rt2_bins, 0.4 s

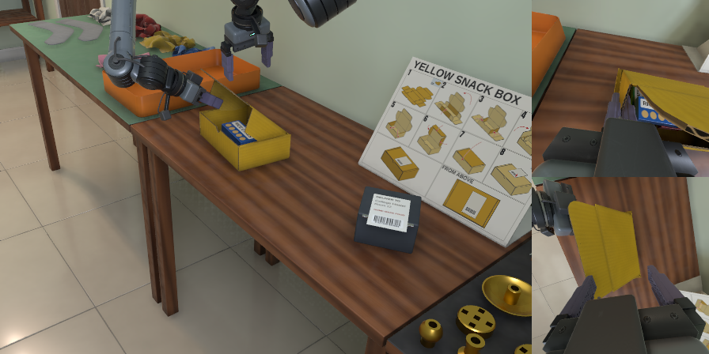R 248 -51 244, 17 26 -95, 98 1 18, 94. L 237 105 95, 85 0 -53, 1 -100 1, 6. Base. Camera -334 -1101 666, 45 73 -52, 86 -51 4

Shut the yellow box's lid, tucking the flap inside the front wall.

0 128 181 111 128 128 128 0 128 128 128 128 129 128 189 128 128 128
